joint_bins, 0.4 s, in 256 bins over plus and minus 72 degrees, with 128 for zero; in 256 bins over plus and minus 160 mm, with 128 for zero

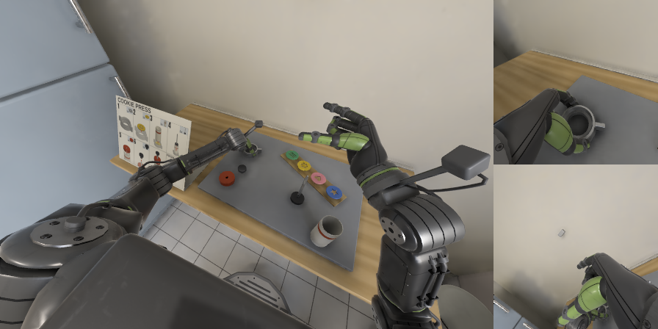R joints 26 13 -25 142 18 -62 99, 418 9 392, 27 96 0, 95 -27 12, 67, tips 15 -10 124, 15 101 125, 6 44 74, -10 40 66, -21 39 60. L joints 43 35 -48 85 19 -67 97, 629 241 38, 32 -35 -88, -68 -73 5, 67, tips 15 -6 124, 24 -86 125, 6 -91 125, -10 -42 56, -22 -42 51. Torso joints 465. Base. Camera 94 32 590, 60 25 -76, 39 -92 0

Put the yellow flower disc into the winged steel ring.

131 141 130 110 151 144 116 134 128 125 128 128 127 128 128 128 129 128 127 128 128 128 127 129 126 129 137 124 115 133 139 128 128 128 128 128 128 128 128 128 127 127 128 128 128 128 128 128 128 128
